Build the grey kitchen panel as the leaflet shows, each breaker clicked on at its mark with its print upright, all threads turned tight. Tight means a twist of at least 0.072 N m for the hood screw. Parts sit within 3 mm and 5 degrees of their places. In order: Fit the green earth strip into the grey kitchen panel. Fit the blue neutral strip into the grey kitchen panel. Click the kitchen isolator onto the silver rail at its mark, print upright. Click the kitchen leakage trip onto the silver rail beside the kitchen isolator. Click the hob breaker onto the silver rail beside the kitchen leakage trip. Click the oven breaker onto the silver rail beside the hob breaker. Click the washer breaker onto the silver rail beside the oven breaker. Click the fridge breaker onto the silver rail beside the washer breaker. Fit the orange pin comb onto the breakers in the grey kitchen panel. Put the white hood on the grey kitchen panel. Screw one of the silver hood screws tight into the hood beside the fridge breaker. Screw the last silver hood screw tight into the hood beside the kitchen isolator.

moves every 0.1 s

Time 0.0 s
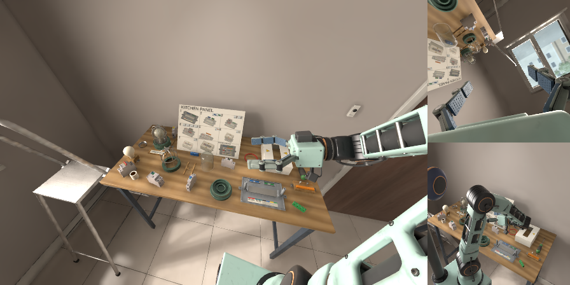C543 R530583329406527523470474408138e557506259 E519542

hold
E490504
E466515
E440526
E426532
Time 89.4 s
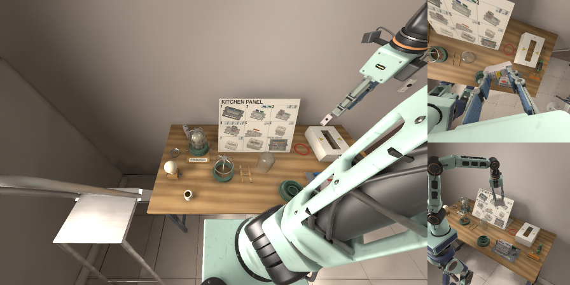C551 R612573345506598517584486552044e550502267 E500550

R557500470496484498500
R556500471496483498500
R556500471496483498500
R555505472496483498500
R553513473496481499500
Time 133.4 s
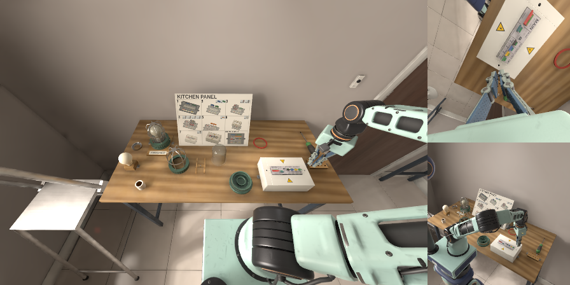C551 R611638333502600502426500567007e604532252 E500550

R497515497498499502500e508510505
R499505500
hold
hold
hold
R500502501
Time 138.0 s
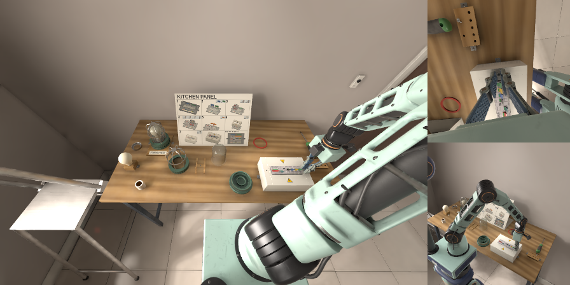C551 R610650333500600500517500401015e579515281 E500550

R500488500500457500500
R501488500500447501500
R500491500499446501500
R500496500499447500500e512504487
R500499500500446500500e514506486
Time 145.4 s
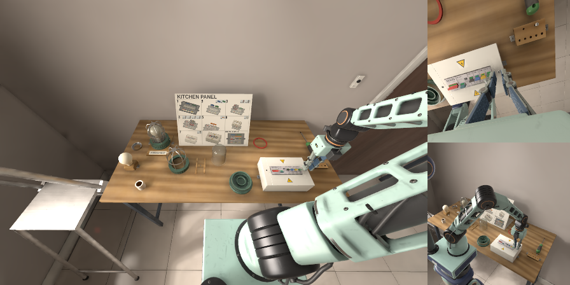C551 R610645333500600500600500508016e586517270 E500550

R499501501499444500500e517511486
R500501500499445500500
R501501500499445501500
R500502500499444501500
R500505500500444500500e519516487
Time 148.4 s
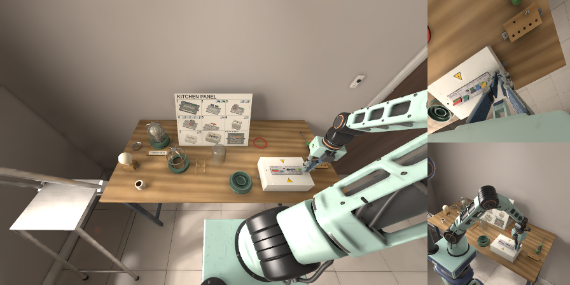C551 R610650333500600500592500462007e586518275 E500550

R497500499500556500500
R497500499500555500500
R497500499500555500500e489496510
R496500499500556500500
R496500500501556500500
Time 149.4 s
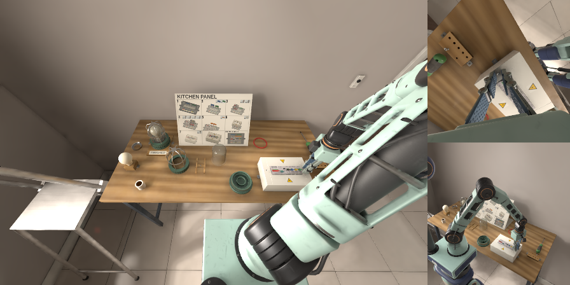C551 R610650333501600500462500407017e575514285 E500550

hold
hold
R499502500500499500500
R499500500500495500503
R500495500500476500500
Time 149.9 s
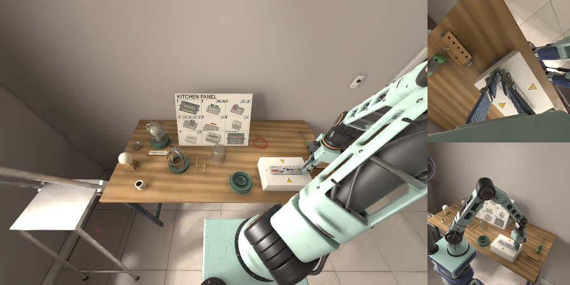C551 R610650333500600500464500407013e575514285 E500550

R500489499500455500500e506498485
R500488500500445500500e508498482
R501491500499445500500e508500485
R500496500499444500500e510502488
R500499500499444501500e512503489
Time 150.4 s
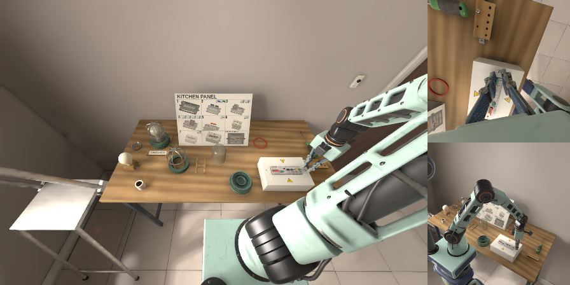C551 R610645333500600500547500412016e579514277 E500550

R500500500499444501500
R501500500500444500500
R501500500500444500500e514506486
R500500500499445500500
R500501500499444501500
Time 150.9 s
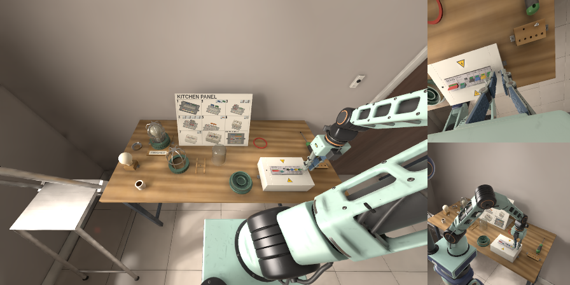C551 R610645333500600500600500508016e586517271 E500550

R500501501500444501500e517510486
R501500500500444500500
R501500500500445500500
R499503500499444500500e519514487
R500505500499444500500
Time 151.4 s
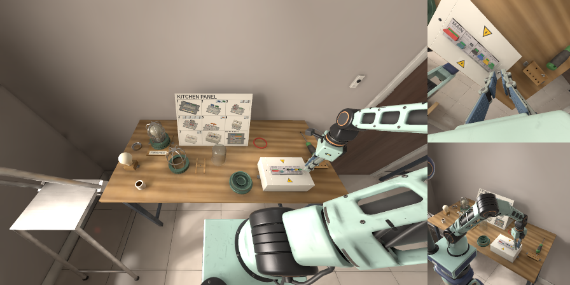C551 R610646333500600500542500591016e595523264 E500550

R501507500499444500500
R500507500500449500500e518518489
R500508500500468500500
R500508500500489500500
R499505501
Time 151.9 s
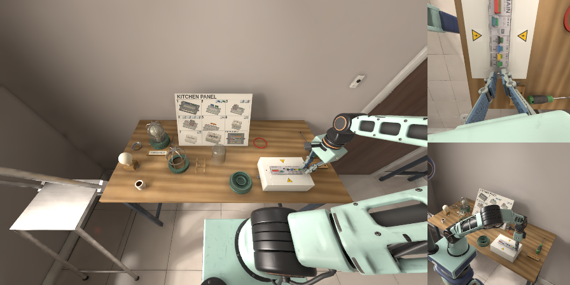C551 R610650333500600500472500596016e603530260 E500550

R499503500500500500485
hold
hold
hold
hold
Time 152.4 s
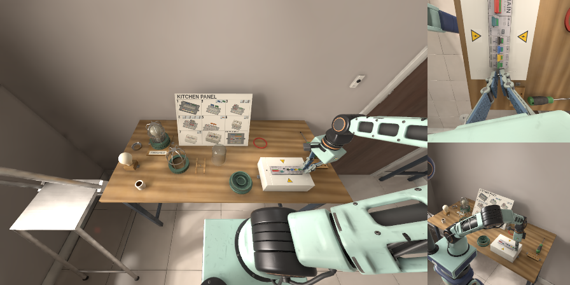C551 R610650333500600500472500596008e603530260 E500550

hold
hold
hold
R500500500500523500500
R500500500501547500500
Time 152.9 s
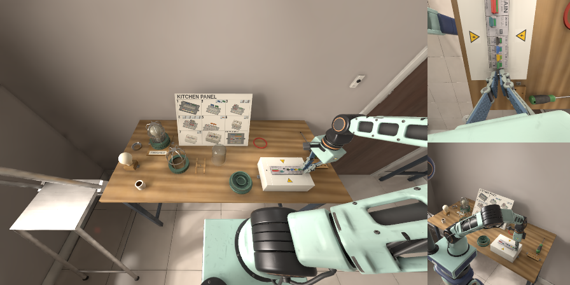C551 R610650333500600500485500599007e602529261 E500550

R500500499501556500500
R500500499500556500500e485487513
R500500499500555500500
R500500499500556500500
R499500498500556500500
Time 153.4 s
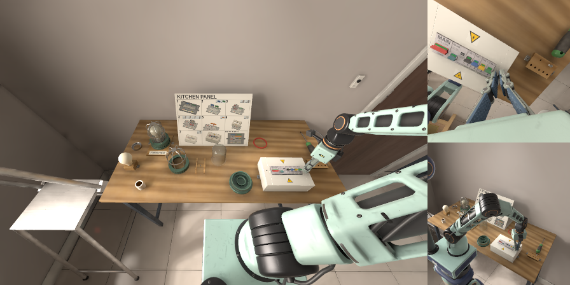C551 R610650333498600501579501562008e593522268 E500550

R499501498500556498500e483489514
R499501498499556499500
R499501498499555500500
R498501498500556500500
R498501498500556500500
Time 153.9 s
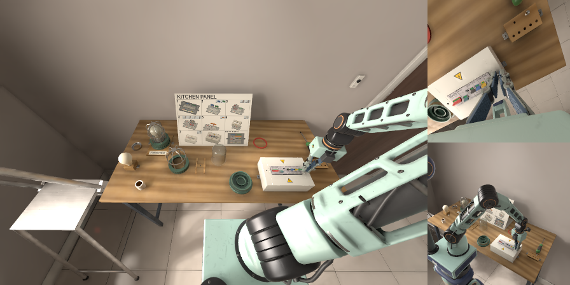C551 R610650333500600501596500472007e585517276 E500550

R498500498500556500500e488496512
R497500498500556501500
R497500498500556501500
R497500498500555501500
R496501499499556501500
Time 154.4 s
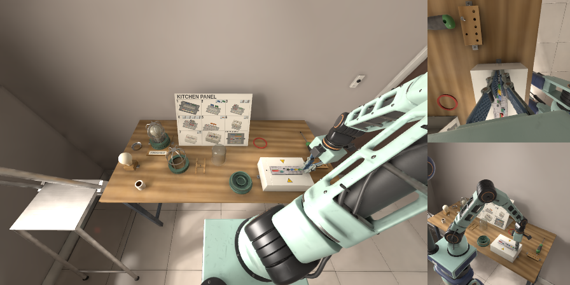C551 R611650333500600501512501401007e578515282 E500550

R496500499499552501510
R496500499500532500505
R498501499500511500500
hold
R500500500499496501500e504501497
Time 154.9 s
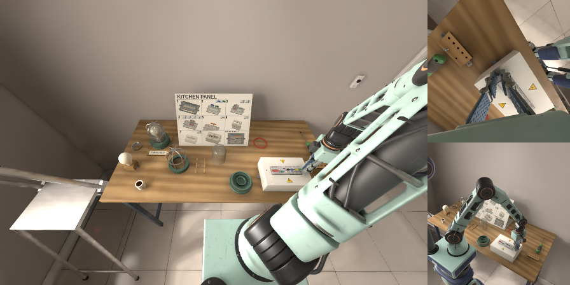C551 R610650333500600500462500407013e574514286 E500550

R500495500499476500503
R500489500500455500500
R500488499500445500500
R500491499500444500500e509499484
R500496500499445500500e512502486
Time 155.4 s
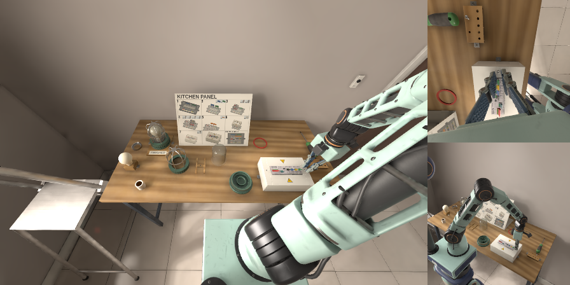C551 R610646333500600500538500407016e577513279 E500550

R501499500499444501500
R500500501499444501500
R500500500500444500500
R500500500500444500500e513506487
R500500500499445500500
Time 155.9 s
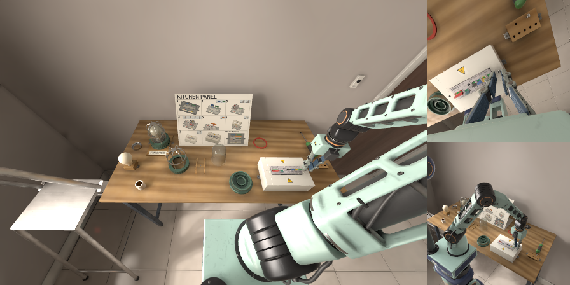C551 R610645333500600500599500488016e584516273 E500550

R501500500499445500500
R500500500500444501500e517509486
R500501500500445501500
R501501500500445500500
R500503500499444500500e518513487
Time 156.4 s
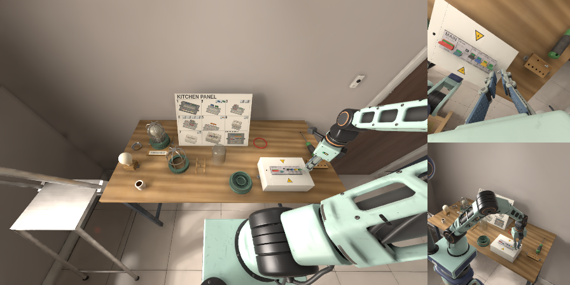C551 R610646333500600500568500573016e592520266 E500550

R500505500499445500500
R501506500500445500500
R500507500500448500500e519518489
R500508500499468500500
R500509500500489500500
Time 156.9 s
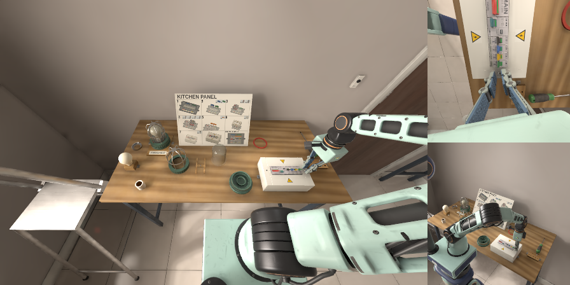C551 R610649333500600500474500596016e601529261 E500550

R499506501
R499502500500500500485
hold
hold
hold
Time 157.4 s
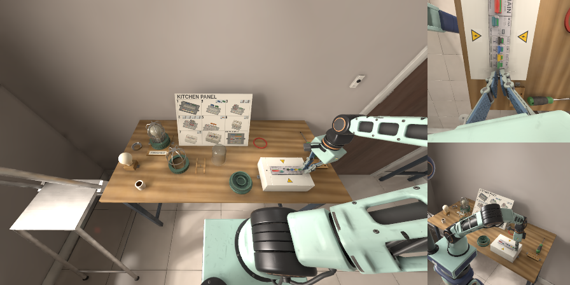C551 R610650333500600500472500596008e602530261 E500550

hold
hold
hold
hold
R500501499500524500500
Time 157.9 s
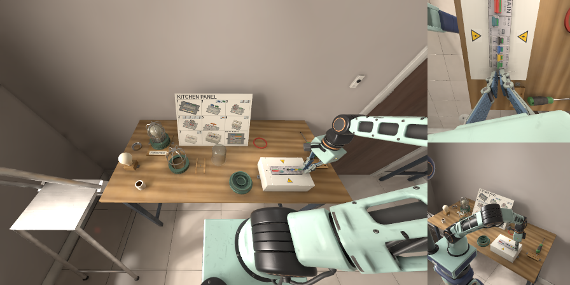C551 R610650333500600500472500596007e602530261 E500550

R500501499500547500500
R500501499500556500500
R500501499500557500500e484487513
R500501499500557500500
R499501499500557499500
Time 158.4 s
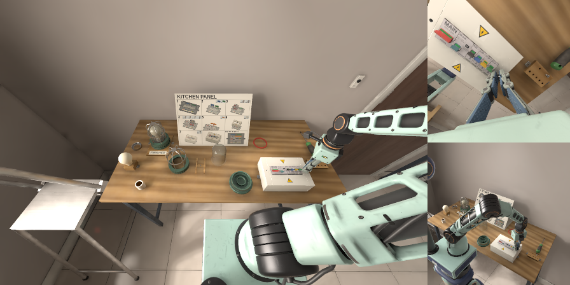C551 R610650333499600500564500577007e594523268 E500550

R499501498500556499500e485489513
R499501498500558499500
R499501498500557499500
R498501498500556500500
R498501498500556500500
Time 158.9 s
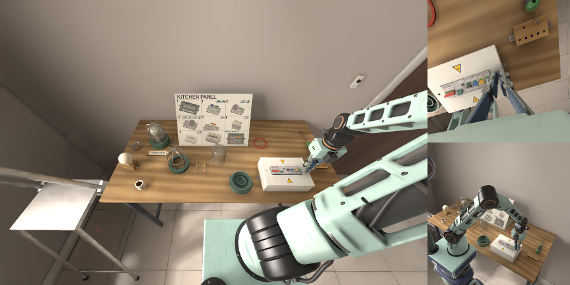C551 R610650333500600501598500482007e586518275 E500550

R498501498500556500500
R497501498500557500500e488496511
R497501498500557501500
R497501498500557501500
R497501499500557501500
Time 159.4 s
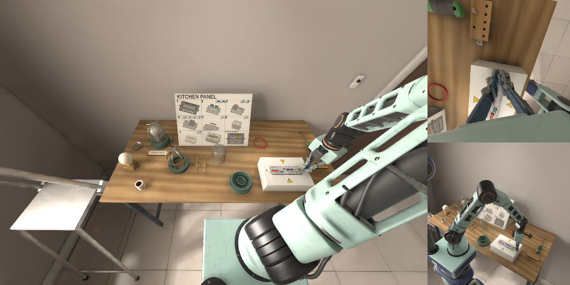C551 R610650333500600501533500406007e578515282 E500550

R496501499500557500500
R496501499500553500510
R496501499500533501505
R497501499500512501500
R499501500
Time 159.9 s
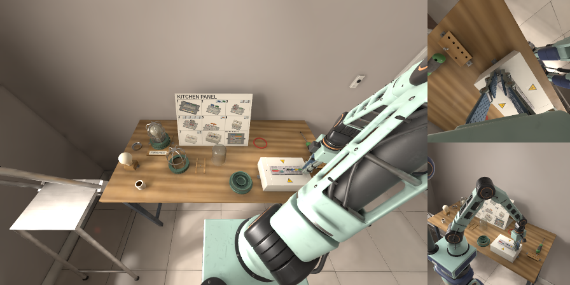C551 R610650333500600500463500407013e574514286 E500550

R499500500500496500503
R499495500500477500500e504499491
R500489500499456500500e506498485
R501487500499446500500
R501491500500444500500
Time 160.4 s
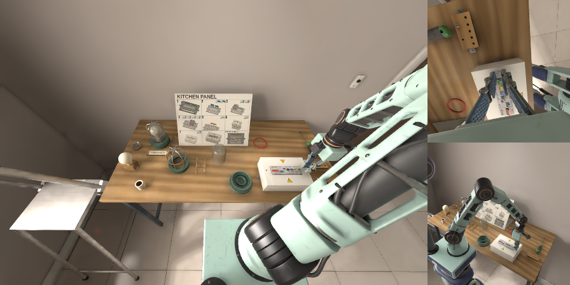C551 R610647333500600500517500401016e575513282 E500550

R501496500500444501500
R500499500499444501500
R500500500499443500500e514504488
R500500500500444500500
R501500500500445500500
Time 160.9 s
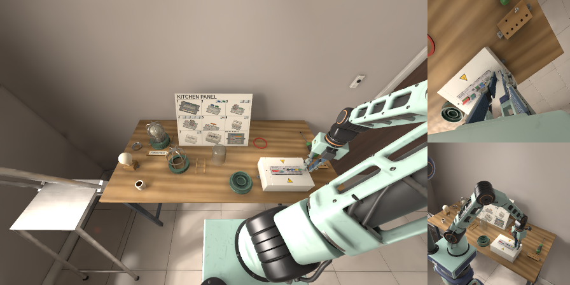C551 R610646333500600500594500467016e581515275 E500550

R501501500499444500500
R500500500499444500500e516508487
R500500500499445501500
R500500500500444501500
R500501500500445500500
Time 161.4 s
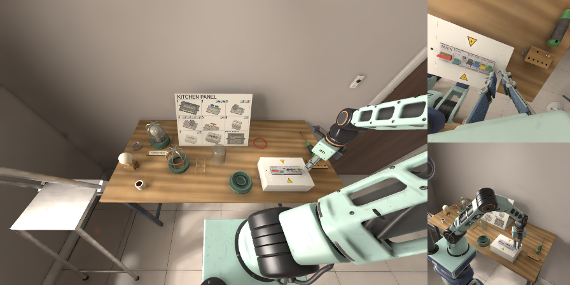C551 R610646333500600500575500566016e589519268 E500550

R500503500500445500500e517513487
R500505500499445500500
R501507500499444500500
R500507500499447500500e520517488
R500508500500468500500e515514493
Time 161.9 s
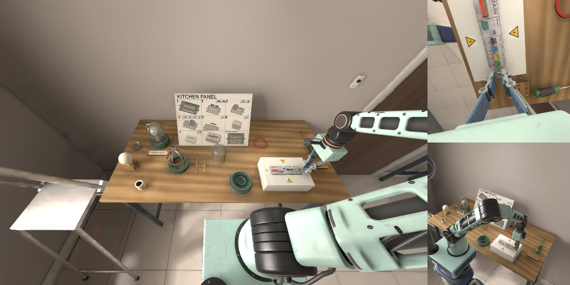C551 R610648333500600500482500598016e599527262 E500550

R500508500500488500500e507507499
R500506500
R500503500500500500485
hold
hold
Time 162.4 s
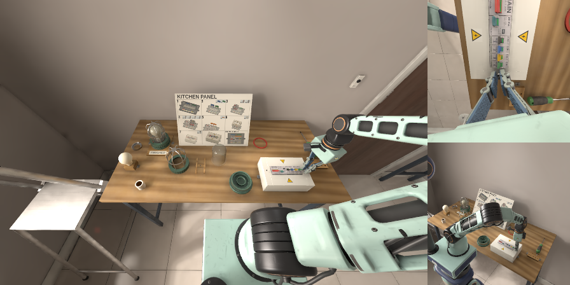C551 R610650333500600500471500596009e601529262 E500550

hold
hold
hold
hold
hold
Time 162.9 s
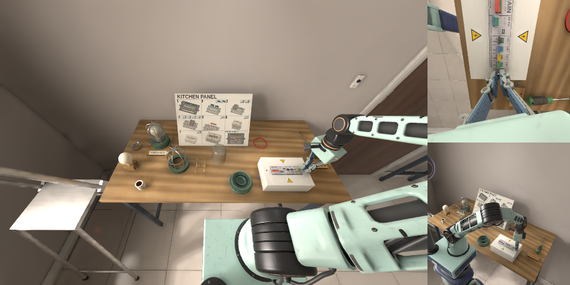C551 R610650333500600500471500596007e601529262 E500550

R500501499500524500500
R500501499501548500500
R500501499500556500500
R499501499500557500500
R499501499500557500500e485489514
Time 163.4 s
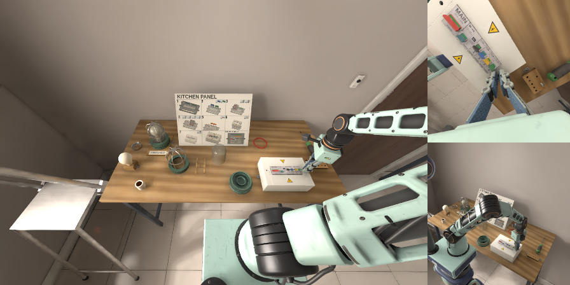C551 R610650333500600500546500589007e594523267 E500550

R499501499500557500500
R499501499500557500500
R499501498500558499500
R498501498500558499500
R498501498500557500500e487494512
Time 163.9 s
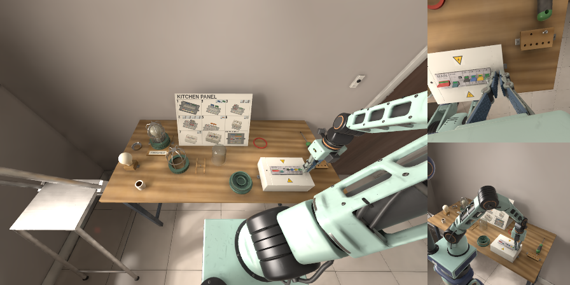C551 R610650333500600500600500504007e586518275 E500550

R498501498500557500500
R498501498500557500500
R497501498500556500500
R497501499500557500500
R497501499500558501500
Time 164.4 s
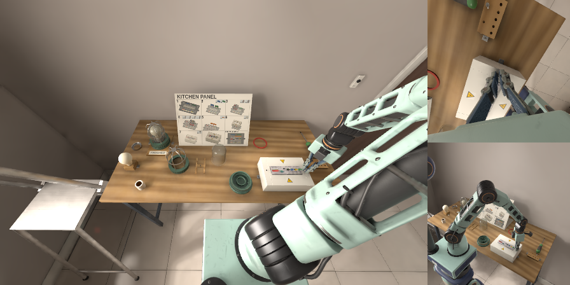C551 R610650333500600500553500415007e579515282 E500550

R497501499500558500500e489498510
R497501499500557500500
R497501499500553500510
R497501499500534500505
R497501499500513500500
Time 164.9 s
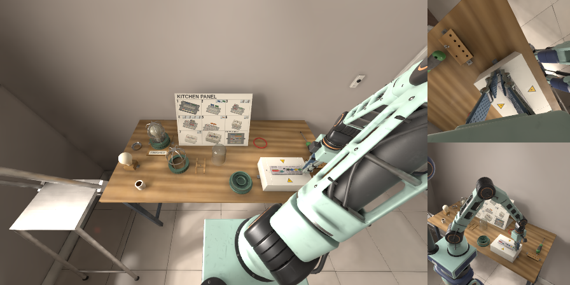C551 R610650333500600500465500406013e574514287 E500550

hold
R499500500500497500503
R499495500500477500500
R500489500499455500500
R500488500499446500500
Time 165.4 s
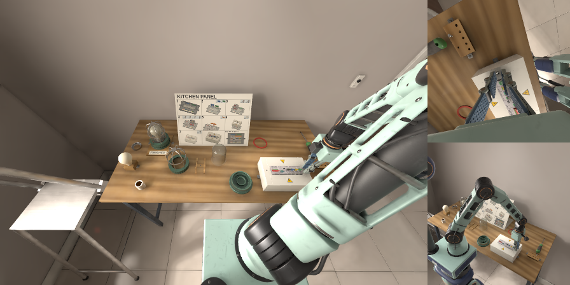C551 R610648333500600500497500400016e574513284 E500550

R500491500499445501500e510499485
R501496501500444501500e513501485
R501499500500444501500e512503488
R500500500500444500500
R500500500500445500500
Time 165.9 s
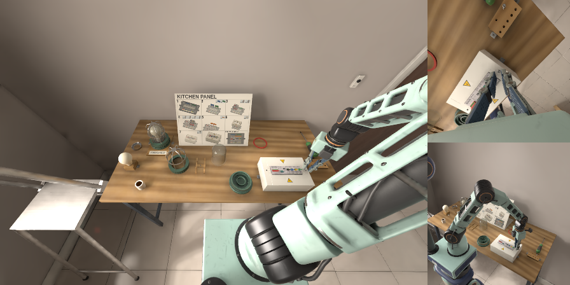C551 R610646333500600500585500448016e579514277 E500550

R500500500499444500500e514505488
R501500500499445500500
R501500500500444500500
R500501500500444500500
R500501500499444500500e517509487
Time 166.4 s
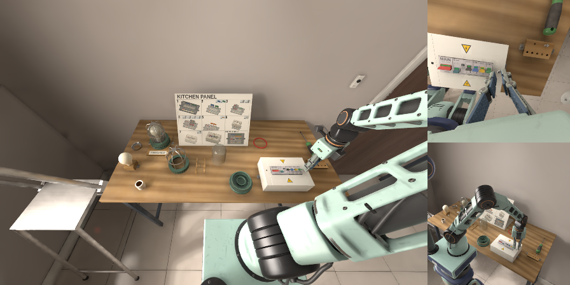C551 R610646333500600500587500549016e586517271 E500550

R500501500499445500500
R501502500499445501500
R500505500499444501500
R500507500500444500500e520516487
R500507500500449500500e519517487
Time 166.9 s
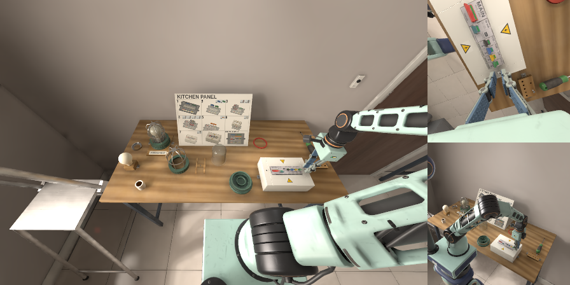C551 R610648333500600500500500600016e596524264 E500550

R500507500500468500500
R500508500
R499506500
R499503500500500500485
hold
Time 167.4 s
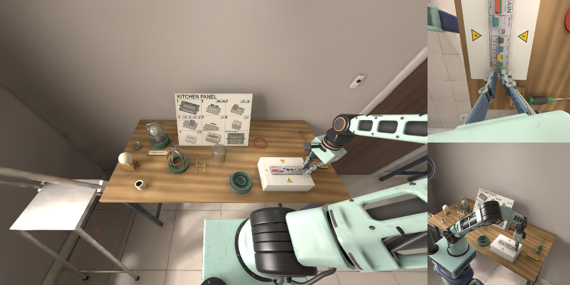C551 R610650333500600500472500596015e600527262 E500550

R500502500
hold
hold
hold
hold
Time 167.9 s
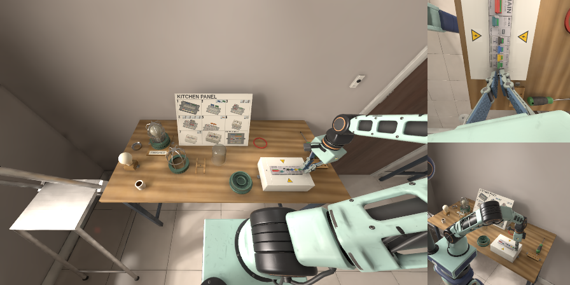C551 R610650333500600500471500596007e600527262 E500550

hold
R500501500500524500500
R500501500500548500500
R500501499500556500500
R500501499501556500500
